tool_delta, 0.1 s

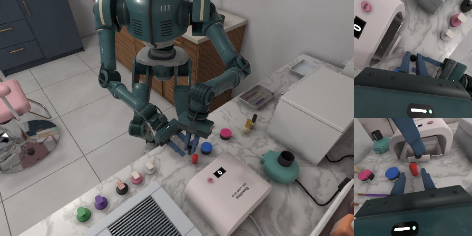R 28 670 504, 72 35 -60, -64 0 -77, 41. L 40 615 466, -16 94 -30, -87 0 49, 16. Camera 714, -1 71 71, 100 1 0

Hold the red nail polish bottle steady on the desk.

R499500532500500500500 L485486497499500504496
